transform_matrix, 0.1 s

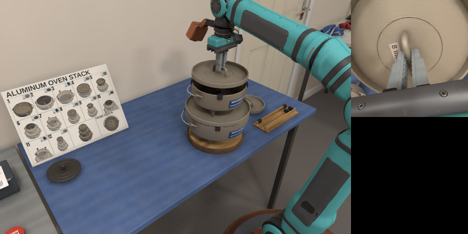R 433 -226 327, 0 0 -100, 42 91 0, 9. Camera 154 708 762, 37 -74 -57, -90 -44 -1
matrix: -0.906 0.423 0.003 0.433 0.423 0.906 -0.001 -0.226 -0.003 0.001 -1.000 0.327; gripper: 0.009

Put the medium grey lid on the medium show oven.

matrix: -0.906 0.423 -0.001 0.433 0.423 0.906 -0.001 -0.225 0.001 -0.001 -1.000 0.318; gripper: 0.000
